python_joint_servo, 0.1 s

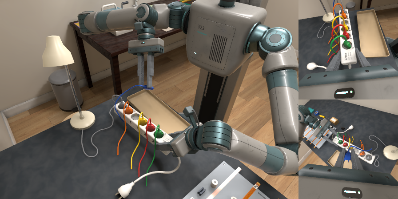R joints 88 37 -66 140 -108 86 84, 507 -47 233, 48 42 -77, 36 -89 -27, 23. L joints 48 36 -36 107 -89 88 -40, 574 107 85, -2 -68 -73, -100 7 -3, 55. Torso joints 600. Camera 954 383 708, -55 -51 -66, -68 73 0
right.servo_j([1.531, 0.653, -1.151, 2.442, -1.890, 1.501, 1.466])
right.gripper.move(0.023)
left.servo_j([0.838, 0.635, -0.621, 1.876, -1.559, 1.537, -0.700])
left.gripper.move(0.055)
torso.move(0.600)

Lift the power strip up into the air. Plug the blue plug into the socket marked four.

right.servo_j([1.458, 0.748, -1.109, 2.449, -2.043, 1.336, 1.264])
right.gripper.move(0.013)
left.servo_j([0.838, 0.651, -0.605, 1.941, -1.580, 1.515, -0.616])
left.gripper.move(0.045)
